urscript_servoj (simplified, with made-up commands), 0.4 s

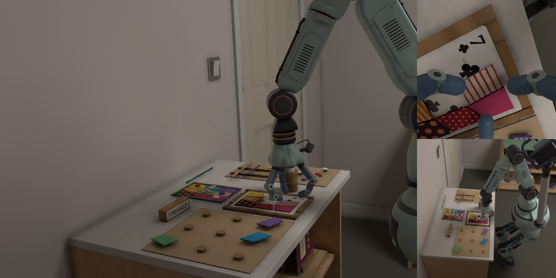R joints -15 11 132 -4 29 -98, 297 91 831, -5 0 -100, -45 89 2, 49, tips 0 -33 133, 28 16 133, -28 16 133. Torso joints 194. Base. Camera 50 1199 1253, 38 -90 -22, -93 -37 -7
servoj([-0.2673, 0.1910, 2.3101, -0.0778, 0.5104, -1.7053])
rq_move(167)
set_thumb([0.000, -0.033, 0.133])
set_index([0.028, 0.016, 0.133])
set_middle([-0.028, 0.016, 0.133])
set_torso([0.194])
set_base([0.000, 0.000, 0.0000])

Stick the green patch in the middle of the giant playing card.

servoj([-0.4018, 0.2641, 2.0511, -0.0971, 0.6942, -1.4727])
set_index([0.029, 0.016, 0.133])
set_middle([-0.028, 0.016, 0.134])
